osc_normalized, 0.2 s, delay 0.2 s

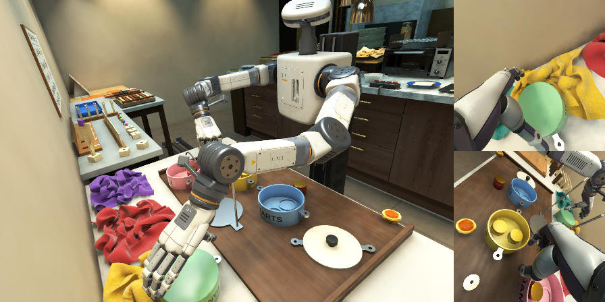R 543 128 108, 0 0 -100, 0 100 0, 29, tips 15 16 124, 15 77 125, 7 43 74, -10 40 66, -21 39 59. L 755 504 83, 4 -3 -100, -93 -37 -3, 96, tips 15 31 111, 21 -125 111, 4 -125 113, -13 -126 109, -30 -121 88. Base. Camera 768 867 488, -31 -85 -43, -92 38 -10

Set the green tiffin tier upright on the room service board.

[0.000, 0.000, 0.000, 0.000, 0.000, 0.000, 0.39, 0.000, 0.000, 0.000, 0.000, 0.000, 0.000, 0.000, 0.000, 0.000, 0.000, 0.000, 0.000, 0.000, 0.000, 0.000, 0.002, 0.004, -0.085, 0.000, 0.000, 0.000, -1.00, 0.000, -0.012, 0.009, 0.000, 0.000, 0.000, 0.000, 0.010, 0.007, 0.000, 0.000, 0.000, 0.000, 0.000, 0.000, 0.000, 0.000, 0.000]
